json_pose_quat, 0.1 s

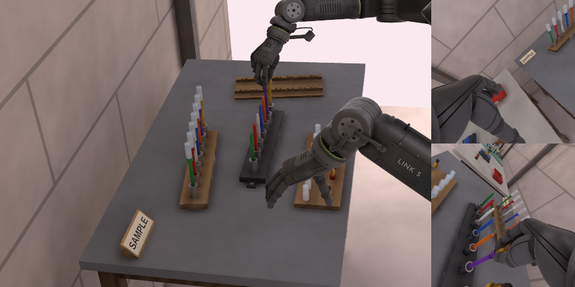R 552 -255 957, 15 6 -99, 43 89 12, 3, tips 12 32 105, 20 48 106, 5 48 106, -8 36 48, -18 35 44. L 364 437 1117, 0 0 -100, -100 0 0, 81, tips 13 10 103, 18 -89 104, 3 -90 105, -11 -90 102, -24 -88 86. Base. Camera 217 1435 1929, 23 -80 -56, -97 -22 -9
{"right": {"position": [0.552, -0.255, 0.957], "rotation": [0.064, 0.227, 0.971, 0.046], "gripper": 0.003, "thumb": [0.012, 0.032, 0.105], "index": [0.020, 0.048, 0.106], "middle": [0.005, 0.048, 0.106], "ring": [-0.008, 0.036, 0.048], "little": [-0.018, 0.035, 0.044]}, "left": {"position": [0.364, 0.437, 1.117], "rotation": [0.001, 0.707, -0.707, 0.000], "gripper": 0.081, "thumb": [0.013, 0.010, 0.103], "index": [0.018, -0.089, 0.104], "middle": [0.003, -0.090, 0.105], "ring": [-0.011, -0.090, 0.102], "little": [-0.024, -0.088, 0.086]}, "base": [0.000, 0.000, 0.000]}

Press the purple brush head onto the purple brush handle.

{"right": {"position": [0.551, -0.258, 0.948], "gripper": 0.000, "thumb": [0.013, 0.040, 0.103], "index": [0.019, 0.044, 0.104], "middle": [0.005, 0.043, 0.104], "ring": [-0.008, 0.035, 0.047]}, "left": {"position": [0.363, 0.437, 1.117]}}
